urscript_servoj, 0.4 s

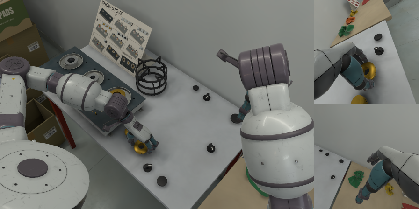R joints 136 36 -51 94 72 -115 48, 718 -171 582, 0 0 -100, 100 0 0, 119, tips 21 -14 152, 30 130 154, 6 130 155. L joints 112 72 -95 128 83 -43 -7, 563 191 30, 1 -1 -100, -46 89 -1, 66, tips 22 -14 153, 30 -101 154, 6 -101 154. Torso joints 362. Base. Camera 188 -366 1183, 40 48 -78, 77 -63 1
servoj([2.3774, 0.6291, -0.8894, 1.6474, 1.2533, -2.0060, 0.8378]) # right
rq_move(0) # right
set_thumb([0.021, -0.014, 0.152]) # right
set_index([0.030, 0.130, 0.154]) # right
set_middle([0.006, 0.130, 0.155]) # right
servoj([1.9623, 1.2509, -1.6619, 2.2415, 1.4419, -0.7532, -0.1173]) # left
rq_move(113) # left
set_thumb([0.022, -0.014, 0.153]) # left
set_index([0.030, -0.101, 0.154]) # left
set_middle([0.006, -0.101, 0.154]) # left
set_torso([0.362])
set_base([0.000, 0.000, 0.0000])

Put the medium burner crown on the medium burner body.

servoj([2.3739, 0.6302, -0.8900, 1.6497, 1.2529, -2.0044, 0.8388]) # right
servoj([1.9834, 1.2583, -1.6392, 2.2519, 1.4762, -0.7832, -0.1190]) # left
rq_move(144) # left
set_thumb([0.023, -0.026, 0.152]) # left
set_index([0.030, -0.093, 0.154]) # left
set_middle([0.006, -0.096, 0.153]) # left
set_torso([0.363])
set_base([0.000, 0.000, 0.0002])
